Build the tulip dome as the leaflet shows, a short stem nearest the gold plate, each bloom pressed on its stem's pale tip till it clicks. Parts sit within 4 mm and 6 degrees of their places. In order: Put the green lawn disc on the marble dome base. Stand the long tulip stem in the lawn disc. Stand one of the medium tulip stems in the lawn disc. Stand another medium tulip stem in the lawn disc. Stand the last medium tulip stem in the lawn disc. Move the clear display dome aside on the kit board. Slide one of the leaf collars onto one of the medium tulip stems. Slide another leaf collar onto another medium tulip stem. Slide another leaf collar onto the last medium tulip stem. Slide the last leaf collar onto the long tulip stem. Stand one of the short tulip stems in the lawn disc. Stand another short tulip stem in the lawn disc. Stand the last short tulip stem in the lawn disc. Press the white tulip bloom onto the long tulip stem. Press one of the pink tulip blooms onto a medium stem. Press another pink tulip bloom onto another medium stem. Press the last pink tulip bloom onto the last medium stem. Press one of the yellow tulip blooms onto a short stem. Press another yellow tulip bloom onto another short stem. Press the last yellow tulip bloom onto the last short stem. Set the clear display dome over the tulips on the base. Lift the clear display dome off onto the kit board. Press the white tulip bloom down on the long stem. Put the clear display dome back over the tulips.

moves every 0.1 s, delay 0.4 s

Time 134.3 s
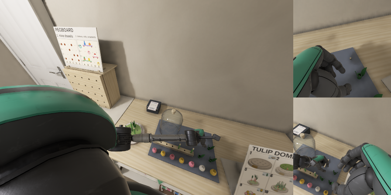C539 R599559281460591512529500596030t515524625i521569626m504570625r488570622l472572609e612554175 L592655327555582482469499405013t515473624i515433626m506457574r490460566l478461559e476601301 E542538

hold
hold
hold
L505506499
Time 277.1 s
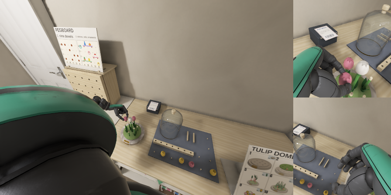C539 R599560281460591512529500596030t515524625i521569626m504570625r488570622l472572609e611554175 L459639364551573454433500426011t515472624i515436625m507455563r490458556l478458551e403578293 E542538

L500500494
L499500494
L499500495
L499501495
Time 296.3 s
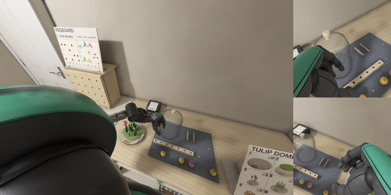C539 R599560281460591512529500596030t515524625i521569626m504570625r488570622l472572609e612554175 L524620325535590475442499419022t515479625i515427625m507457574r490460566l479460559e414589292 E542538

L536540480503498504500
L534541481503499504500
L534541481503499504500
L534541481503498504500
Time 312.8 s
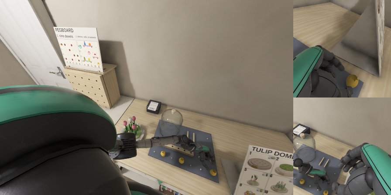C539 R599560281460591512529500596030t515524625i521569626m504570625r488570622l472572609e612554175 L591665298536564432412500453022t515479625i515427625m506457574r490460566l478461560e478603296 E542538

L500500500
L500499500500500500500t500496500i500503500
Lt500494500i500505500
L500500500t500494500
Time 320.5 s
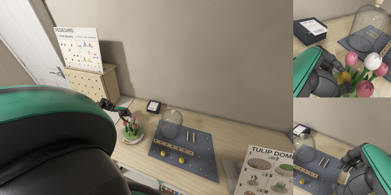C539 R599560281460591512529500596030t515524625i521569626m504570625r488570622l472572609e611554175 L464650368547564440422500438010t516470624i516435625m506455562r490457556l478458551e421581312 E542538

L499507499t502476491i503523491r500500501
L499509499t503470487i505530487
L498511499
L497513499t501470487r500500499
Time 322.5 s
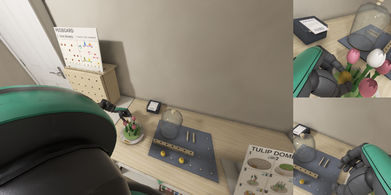C539 R599560281460591512529500596030t515524625i521569626m504570625r488570622l472572609e611554175 L464652369548564440421500438010t518469624i515435625m506455562r490457556l478458551e422582313 E542538

hold
hold
L499502499t500492498i501507498
L499501499t500497500i500502500
Lt500501500i500499500
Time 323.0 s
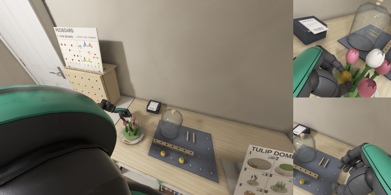C539 R599560281460591512529500596030t515524625i521569626m504570625r488570622l472572609e611554175 L464652368548564440422500438010t518470624i515435625m506455562r490457556l478458551e422582313 E542538

Lt500501500i500499500
Lt500502500i500498500
Lt500502500i500498500
Lt499506500i500496500m500501502r500501502l500501501
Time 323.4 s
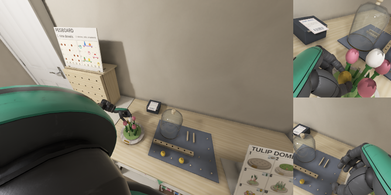C539 R599560281460591512529500596030t515524625i521569626m504570625r488570622l472572609e611554175 L464652368548564440422500438011t518470625i515434625m506455562r490457556l478458551e422582313 E542538

Lt498505500i500496500m500501506r500503503
Lt498504500i500498500m500500507r500502506l501502505
L497495501t498502500m500500506r500501504l501501504
L492487503t498501500m500500506r500500503l501502504
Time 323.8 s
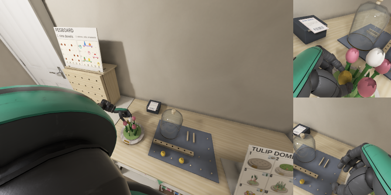C539 R599560281460591512529500596030t515524625i521569626m504570625r488570622l472572609e612554175 L464653368547564440421500438014t519473625i515431625m506455562r490457556l478458551e422582313 E542538

L490485504m500501505r500500502l501501505
L494490503r500500502e499503496
Lr500500502l500499503e507513493
L501500499r500500502l500499501e510516492
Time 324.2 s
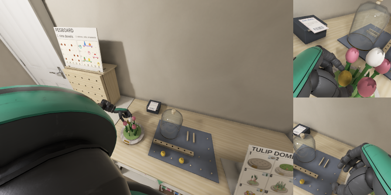C539 R599560281460591512529500596030t515524625i521569626m504570625r488570622l472572609e611554175 L463652368547564440421500438020t516477625i515429625m506456570r490460561l478460555e420581312 E542538

Lr500500502e511514494
Lr500500502e512514495
Le514513496
Le515513497
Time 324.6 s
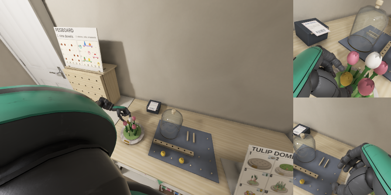C539 R599560281460591512529500596030t515524625i521569626m504570625r488570622l472572609e612554175 L461648369547564440422500438020t515478625i515429625m506457574r490460564l479461559e422584310 E542538

Le516511498
L500497500t500502500i500499500
L496484501500497500500
L494470502499494500500t500501500
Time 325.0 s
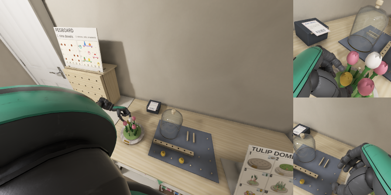C539 R599560281460591512529500596030t515524625i521569626m504570625r488570622l472572609e612554175 L461648369547564440422500438020t515478625i515429625m506457574r490460566l479461559e427589309 E542538

L496458500499490499500e484510471
L503454494499486498500
L513460483499483498500
L523469472498481498500
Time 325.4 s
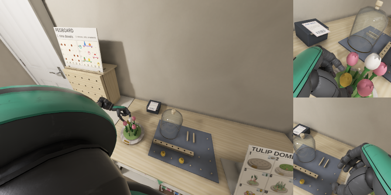C539 R599560281460591512529500596030t515524625i521569626m504570625r488570622l472572609e611554175 L460645369549565441423499436022t515479625i515428625m506457574r490460566l479461559e426592305 E542538

L533480463498481498500
L539488457499481497500
L542495454499481497500
L542500454499482497500e507499428
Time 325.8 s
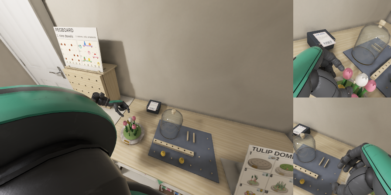C539 R599560281460591512529500596030t515524625i521569626m504570625r488570622l472572609e612554175 L463628366560563451437500422022t515479625i515428625m506457574r490460566l479461559e422598286 E542538

L542503454499483498500e494485433
L541507454499483498500e488476437
L540514455500482497500e494474442
L538522458500481497500e500475449
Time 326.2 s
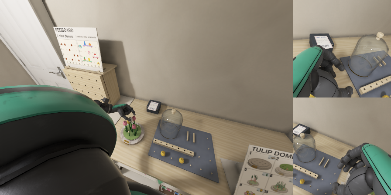C539 R599560281460591512529500596030t515524625i521569626m504570625r488570622l472572609e612554175 L478624350573561469461500408022t515479625i515428625m506457574r490460566l479461559e427603257 E542538

L533533463500481497500e506480460
L528542469500482498500e516487467
L523549473500482498500e528495472
L522551475501483499500e532499478
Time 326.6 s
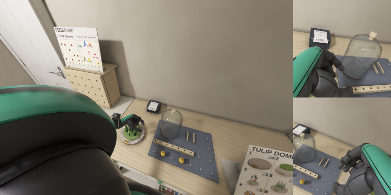C539 R599560281460591512529500596030t515524625i521569626m504570625r488570622l472572609e612554175 L495628333580559487484500401022t515479625i515428625m506457574r490460566l479461559e425593234 E542538

L521553475501483499500
L520548477501484499500
L515538482500487499500
L509526489500492500500e502508508
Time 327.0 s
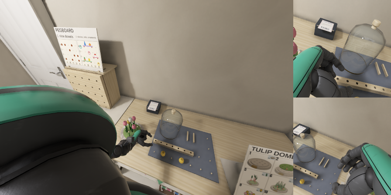C539 R599560281460591512529500596030t515524625i521569626m504570625r488570622l472572609e612554175 L506644322582556508510500401022t515479625i515428625m506457574r490460566l479461559e434590223 E542538

L504513495500496500500
hold
hold
hold
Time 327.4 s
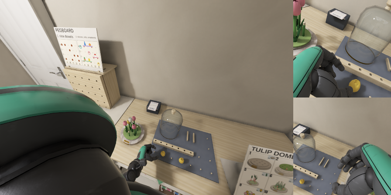C539 R599560281460591512529500596030t515524625i521569626m504570625r488570622l472572609e611554175 L513662315580555525529500404022t515479625i515428625m506457574r490460566l479461559e438593224 E542538

hold
hold
hold
L500500502
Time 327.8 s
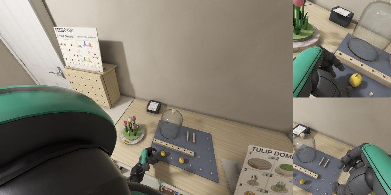C539 R599560281460591512529500596030t515524625i521569626m504570625r488570622l472572609e612554175 L514664314579555526531500405022t515479625i515428625m506457574r490460566l479461559e437593225 E542538

hold
L500499501
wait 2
L506503503
L513507506e507509509
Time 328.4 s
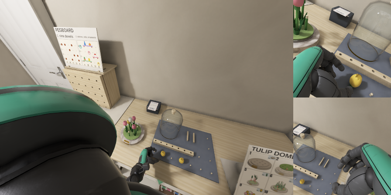C539 R599560281460591512529500596030t515524625i521569626m504570625r488570622l472572609e612554175 L514664314579555526531500405022t515479625i515428625m506457574r490460566l479461559e437594225 E542538

L519509508e509513515
L520510508500500500500e508514516
L518510507e509512514
L514509505e507509512
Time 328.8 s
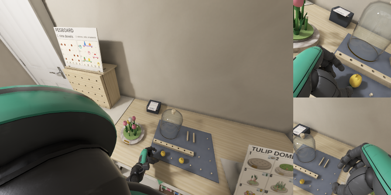C539 R599560281460591512529500596030t515524625i521569626m504570625r488570622l472572609e612554175 L515664315579555526531500405022t515479625i515428625m506457574r490460566l479461559e439595226 E542538

L507504503e504504506
Le502502502
L500500500
Lt500496500i500502500
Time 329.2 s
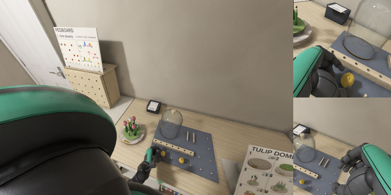C539 R599560281460591512529500596030t515524625i521569626m504570625r488570622l472572609e611554175 L523668318580555526531500405022t515479625i515428625m506457574r490460566l479461559e442600232 E542538

Lt500494500i500504500
hold
Lt500495500i500504500
Lt500495500i500504500
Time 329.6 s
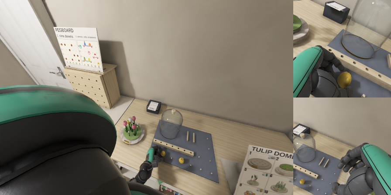C539 R599560281460591512529500596030t515524625i521569626m504570625r488570622l472572609e612554175 L524669318580555526531500405022t515479625i515428625m506457574r490460566l479461559e442600233 E542538

Li500504500
Lt500495500i500504500
Lt500497499i500502499
Lt500493498i500506498m500500498r500500498l500500499
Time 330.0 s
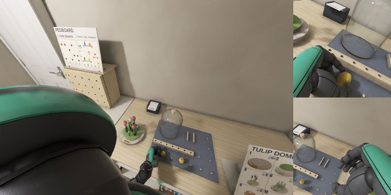C539 R599560281460591512529500596030t515524625i521569626m504570625r488570622l472572609e612554175 L524669318580555526531500405013t515472625i516432625m506457574r490460566l479461559e442600232 E542538

Lt500489496i501511497m500500497r500500497l501500497
hold
L500500500i502511497m500500497r500500497
Lm500500497r500500497l500500498
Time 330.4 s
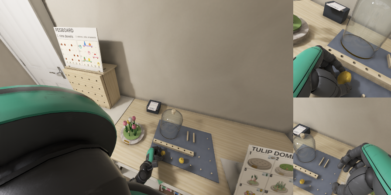C539 R599560281460591512529500596030t515524625i521569626m504570625r488570622l472572609e612554175 L524669318580555526531500405011t516471625i516433625m506457574r490460566l479461559e442600232 E542538

Lm500500497l500500498
Lt501489497m500500497r500500497l500500498
Lm500500497r500500497l500499498
L500496500
